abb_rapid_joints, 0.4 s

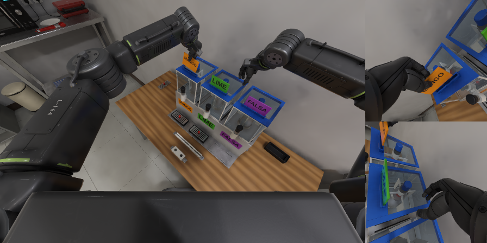R joints 90 60 -86 106 64 -69 51, 570 -264 408, -2 1 -100, 100 -2 -2, 31, tips 12 17 105, 19 61 105, 5 61 106, -8 34 55, -18 33 50. L joints 90 4 -83 55 61 -61 9, 691 -40 431, 22 23 -95, -75 66 -2, 0, tips 12 -34 104, 20 -45 105, 5 -46 105, -9 -35 47, -18 -35 43. Torso joints 835. Base. Head 0 57. Camera 125 -2 766, 54 0 -84, 0 -100 0
T_ROB_R: MoveAbsJ [89.6,60.1,-86.1,105.9,63.5,-69.4,51.5], vmax, fine, tool0;
T_ROB_R: g_MoveTo 31.4;
T_ROB_R: Set_thumb [12.2,17.1,104.7];
T_ROB_R: Set_index [19.5,60.9,105.4];
T_ROB_R: Set_middle [4.9,61.4,105.5];
T_ROB_R: Set_ring [-8.1,33.6,55.4];
T_ROB_R: Set_little [-17.7,32.5,49.7];
T_ROB_L: MoveAbsJ [90.2,3.7,-82.7,55.3,61.3,-61.5,9.2], vmax, fine, tool0;
T_ROB_L: g_MoveTo 0.0;
T_ROB_L: Set_thumb [12.4,-34.1,104.0];
T_ROB_L: Set_index [20.0,-45.5,105.0];
T_ROB_L: Set_middle [4.5,-45.5,105.2];
T_ROB_L: Set_ring [-8.8,-35.0,46.9];
T_ROB_L: Set_little [-18.2,-34.6,43.0];
Set_torso [835.4];
Set_base [0.0,0.0,0.0];
Set_head [0.1,57.2];

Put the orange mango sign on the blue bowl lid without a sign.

T_ROB_R: MoveAbsJ [89.7,60.0,-86.1,105.9,63.5,-69.5,51.5], vmax, fine, tool0;
T_ROB_R: g_MoveTo 31.1;
T_ROB_R: Set_thumb [12.1,16.6,104.7];
T_ROB_R: Set_index [19.5,61.0,105.4];
T_ROB_R: Set_middle [4.9,61.5,105.6];
T_ROB_R: Set_ring [-8.2,34.1,55.0];
T_ROB_R: Set_little [-17.5,32.5,49.8];
T_ROB_L: MoveAbsJ [89.2,6.3,-81.9,58.7,62.0,-58.7,5.7], vmax, fine, tool0;
T_ROB_L: Set_thumb [14.6,-52.5,95.9];
T_ROB_L: Set_index [17.9,-37.6,101.5];
T_ROB_L: Set_middle [4.3,-36.5,100.4];
T_ROB_L: Set_ring [-9.0,-35.2,46.7];
T_ROB_L: Set_little [-17.9,-34.6,43.0];
